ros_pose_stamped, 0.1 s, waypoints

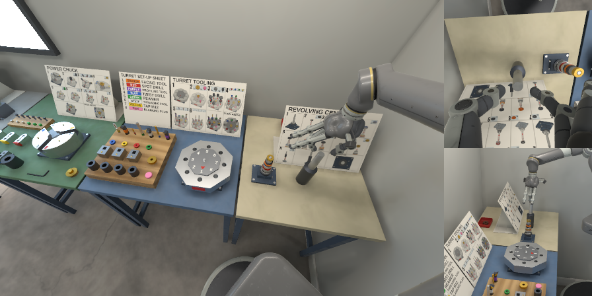R 563 231 1102, 0 0 -100, -51 86 0, 49, tips 0 -38 176, 30 124 157, 0 35 178, -30 121 160. Base. Head 46 52. Camera -8 211 1637, 43 44 -79, 72 -70 0
pose: {position: {x: 0.5635, y: 0.2312, z: 1.1015}, orientation: {x: -0.263, y: 0.965, z: 0.001, w: 0.001}}
gripper: {position: 0.0492}
thumb: {thumb_x: 0.0000, thumb_y: -0.0377, thumb_z: 0.1758}
index: {index_x: 0.0303, index_y: 0.1245, index_z: 0.1572}
middle: {middle_x: 0.0000, middle_y: 0.0348, middle_z: 0.1783}
ring: {ring_x: -0.0303, ring_y: 0.1213, ring_z: 0.1600}
base: {forward: 0.0000, left: 0.0000, turn_left: 0.000}
head: {pan: 0.801, tilt: 0.908}

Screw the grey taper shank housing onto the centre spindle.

pose: {position: {x: 0.5632, y: 0.2311, z: 1.0725}, orientation: {x: -0.263, y: 0.965, z: 0.001, w: 0.000}}
gripper: {position: 0.0358}
thumb: {thumb_x: 0.0000, thumb_y: -0.0310, thumb_z: 0.1758}
index: {index_x: 0.0303, index_y: 0.1244, index_z: 0.1573}
middle: {middle_x: 0.0000, middle_y: 0.0266, middle_z: 0.1783}
ring: {ring_x: -0.0303, ring_y: 0.1247, ring_z: 0.1566}
head: {pan: 0.791, tilt: 0.908}
